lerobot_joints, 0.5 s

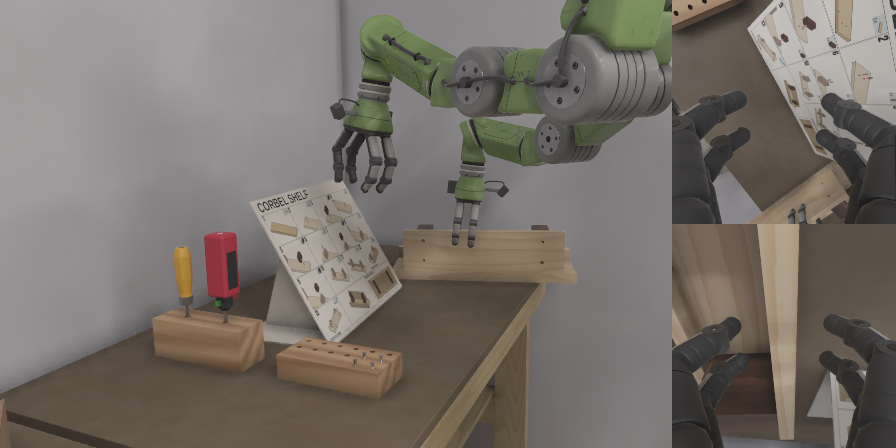R joints 41 5 42 50 148 115 -3, 470 -496 109, 12 4 -99, -26 97 1, 69, tips 18 -43 147, 18 41 147, -18 41 147, -18 -41 147. L joints -35 11 70 32 122 133 -41, 542 -75 293, 19 5 -98, 90 -41 16, 62, tips 18 39 146, 18 -39 146, -18 -39 147, -18 39 146. Torso joints 825. Base. Camera 22 981 420, 47 -87 -17, -88 -47 -4
{"right_j1.pos": 40.7, "right_j2.pos": 5.3, "right_j3.pos": 42.2, "right_j4.pos": 50.0, "right_j5.pos": 148.2, "right_j6.pos": 114.9, "right_j7.pos": -3.0, "right_grip.pos": 55, "right_thumb_x.pos": 18.2, "right_thumb_y.pos": -43.5, "right_thumb_z.pos": 146.7, "right_index_x.pos": 18.4, "right_index_y.pos": 41.4, "right_index_z.pos": 147.2, "right_middle_x.pos": -18.4, "right_middle_y.pos": 40.9, "right_middle_z.pos": 147.0, "right_ring_x.pos": -18.4, "right_ring_y.pos": -41.4, "right_ring_z.pos": 146.9, "left_j1.pos": -34.5, "left_j2.pos": 10.8, "left_j3.pos": 69.8, "left_j4.pos": 32.4, "left_j5.pos": 122.2, "left_j6.pos": 133.0, "left_j7.pos": -41.4, "left_grip.pos": 49, "left_thumb_x.pos": 18.2, "left_thumb_y.pos": 38.8, "left_thumb_z.pos": 146.4, "left_index_x.pos": 18.4, "left_index_y.pos": -39.1, "left_index_z.pos": 146.4, "left_middle_x.pos": -18.4, "left_middle_y.pos": -39.0, "left_middle_z.pos": 146.5, "left_ring_x.pos": -18.4, "left_ring_y.pos": 38.8, "left_ring_z.pos": 146.4, "t1.pos": 825.1, "forward.pos": 0.0, "left.pos": 0.0, "turn_left.pos": 0.0}

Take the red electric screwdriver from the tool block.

{"right_j1.pos": 40.7, "right_j2.pos": 5.3, "right_j3.pos": 42.6, "right_j4.pos": 50.0, "right_j5.pos": 147.8, "right_j6.pos": 115.6, "right_j7.pos": -3.3, "right_grip.pos": 89, "right_thumb_x.pos": 18.1, "right_thumb_y.pos": -63.8, "right_thumb_z.pos": 146.8, "right_index_x.pos": 18.4, "right_index_y.pos": 63.6, "right_index_z.pos": 147.2, "right_middle_x.pos": -18.4, "right_middle_y.pos": 64.0, "right_middle_z.pos": 147.1, "right_ring_x.pos": -18.4, "right_ring_y.pos": -64.4, "right_ring_z.pos": 147.1, "left_j1.pos": -33.2, "left_j2.pos": -18.8, "left_j3.pos": 70.4, "left_j4.pos": 57.9, "left_j5.pos": 120.7, "left_j6.pos": 97.9, "left_j7.pos": -46.4, "left_grip.pos": 49, "left_thumb_x.pos": 18.2, "left_thumb_y.pos": 38.9, "left_thumb_z.pos": 146.4, "left_index_x.pos": 18.4, "left_index_y.pos": -39.8, "left_index_z.pos": 146.6, "left_middle_x.pos": -18.4, "left_middle_y.pos": -39.0, "left_middle_z.pos": 145.8, "left_ring_x.pos": -18.4, "left_ring_y.pos": 39.7, "left_ring_z.pos": 146.4, "t1.pos": 825.2, "forward.pos": 0.0, "left.pos": 0.0, "turn_left.pos": 0.0}
